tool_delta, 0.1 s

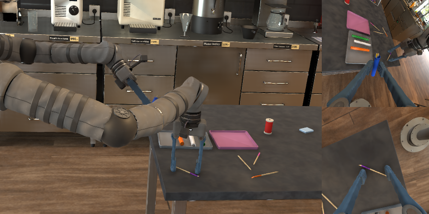R 124 683 1317, 0 100 0, -100 0 7, 60. L -1 567 1542, 65 62 -44, -16 -45 -88, 14. Camera 699, 2 35 94, 100 -7 0

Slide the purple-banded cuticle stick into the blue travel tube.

R499499503500500512499 L500500500500500500487
